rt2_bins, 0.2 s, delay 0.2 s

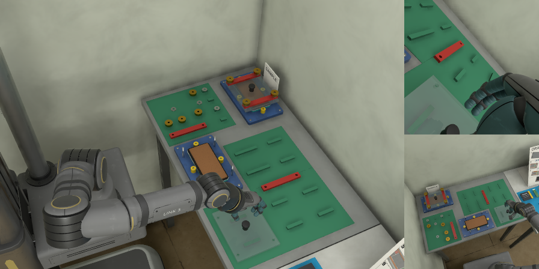R 423 -190 874, 0 0 -100, 100 7 0, 38, tips 13 14 105, 18 64 105, 4 65 105. Base. Camera 89 -765 1923, 23 62 -75, 94 -35 0

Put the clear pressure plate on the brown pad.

0 128 128 128 128 128 128 134 128 128 128 128 128 128 128 128 128 128 128 128
